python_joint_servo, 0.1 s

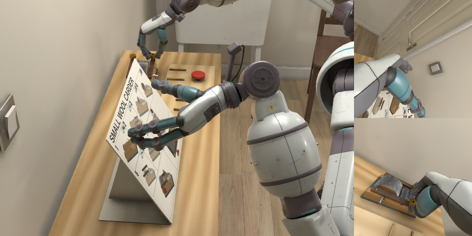R joints 139 29 -103 91 74 -56 50, 876 12 111, 2 1 -100, 94 35 2, 15, tips 20 40 153, 34 74 155, 9 76 155. L joints 13 57 71 140 38 -96 139, 470 671 353, 98 13 -15, 18 -92 36, 119, tips 21 14 152, 30 -130 154, 6 -130 154. Torso joints 291. Base. Camera -31 1420 923, 41 -73 -55, -87 -50 0
right.servo_j([2.431, 0.507, -1.797, 1.589, 1.287, -0.976, 0.870])
right.gripper.move(0.015)
right.move_thumb(0.020, 0.040, 0.153)
right.move_index(0.034, 0.074, 0.155)
right.move_middle(0.009, 0.076, 0.155)
left.servo_j([0.233, 1.000, 1.242, 2.443, 0.661, -1.675, 2.431])
left.gripper.move(0.119)
left.move_thumb(0.021, 0.014, 0.152)
left.move_index(0.030, -0.130, 0.154)
left.move_middle(0.006, -0.130, 0.154)
torso.move(0.291)
base.move(0.000, 0.000, 0.000)

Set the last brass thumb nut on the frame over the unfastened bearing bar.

right.servo_j([2.456, 0.441, -1.827, 1.602, 1.164, -1.180, 1.303])
right.gripper.move(0.000)
right.move_thumb(0.023, 0.050, 0.150)
right.move_index(0.033, 0.067, 0.153)
right.move_middle(0.009, 0.070, 0.152)
left.servo_j([0.233, 1.000, 1.242, 2.441, 0.662, -1.674, 2.430])
